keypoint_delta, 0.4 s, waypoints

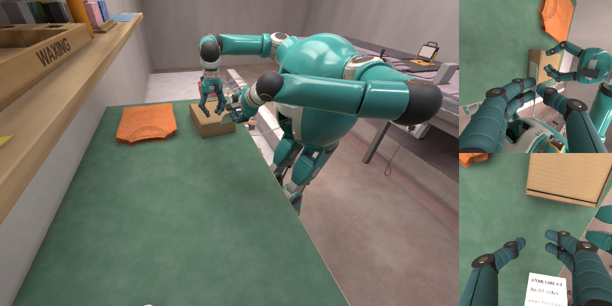R -64 411 800, 1 100 0, 82 0 57, 30, tips 0 -24 146, 12 23 147, -12 23 146. L 24 346 677, -34 65 68, -29 -76 58, 0, tips 0 9 145, 12 -8 146, -12 -7 145. Base. Camera 585, 1 62 79, 100 -1 0

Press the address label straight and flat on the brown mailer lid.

R500500499504500503496500498t500500500i500500500m500500500 L500501499499496503501503498i500500500m500499501 B498490498
